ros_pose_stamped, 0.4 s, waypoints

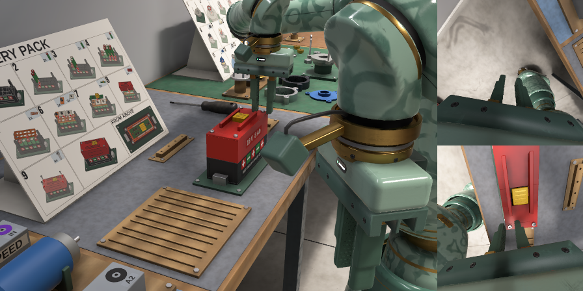R 365 -106 111, -1 0 -100, 92 -39 0, 20. L 365 485 176, 0 0 -100, 14 -99 0, 21. Base. Camera 509 838 467, -5 -90 -42, -100 6 0
right_pose: {position: {x: 0.3651, y: -0.1058, z: 0.1110}, orientation: {x: -0.832, y: -0.554, z: 0.003, w: 0.001}}
right_gripper: {position: 0.0199}
left_pose: {position: {x: 0.3645, y: 0.4855, z: 0.1756}, orientation: {x: 0.998, y: 0.069, z: 0.000, w: 0.001}}
left_gripper: {position: 0.0215}
base: {forward: 0.0000, left: 0.0000, turn_left: 0.000}

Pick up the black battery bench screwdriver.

right_pose: {position: {x: 0.3683, y: -0.1177, z: 0.1427}, orientation: {x: -0.832, y: -0.555, z: 0.003, w: 0.001}}
left_pose: {position: {x: 0.3644, y: 0.4854, z: 0.1758}, orientation: {x: 0.998, y: 0.069, z: 0.000, w: 0.001}}
